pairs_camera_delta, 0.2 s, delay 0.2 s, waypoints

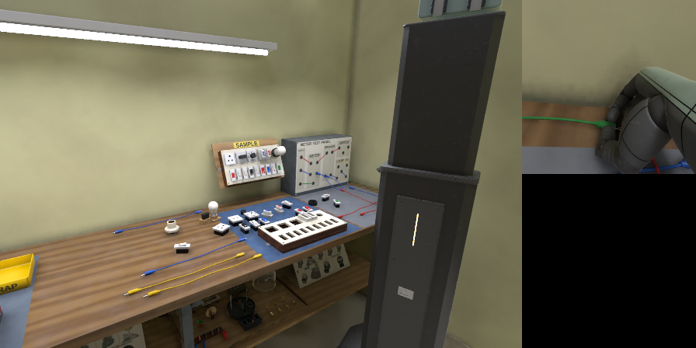R 773 133 1610, 5 75 66, 96 -21 16, 0, tips 24 41 128, 25 67 131, 8 52 82, -13 49 73. Base. Camera 551, 0 -96 -26

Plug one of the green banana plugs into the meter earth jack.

position x=-12 y=-12 z=-30 rotation rx=-0.1 ry=+0.0 rz=-0.1 grip=+2 thumb thumb_x=+0 thumb_y=+6 thumb_z=-2 index index_x=+1 index_y=-6 index_z=-3 middle middle_x=+0 middle_y=+0 middle_z=-4 ring ring_x=+0 ring_y=+1 ring_z=-3 | base forward=+0 left=+0 turn_left=+0.0
